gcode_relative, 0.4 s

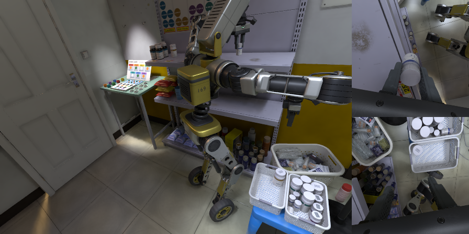R 329 -287 873, 0 1 -100, -77 -64 0, 64. L 342 135 1202, 0 0 -100, -100 -4 0, 31. Base. Camera -435 -756 1448, 25 81 -53, 91 -39 -15

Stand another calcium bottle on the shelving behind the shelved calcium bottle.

T1 G91 G1 X-4.3 Y-47.2 Z-101.7 A-0.5 B0.0 C2.5 S63.7
T2 G91 G1 X-0.2 Y-0.1 Z0.4 A0.0 B0.1 C26.7 S21.5
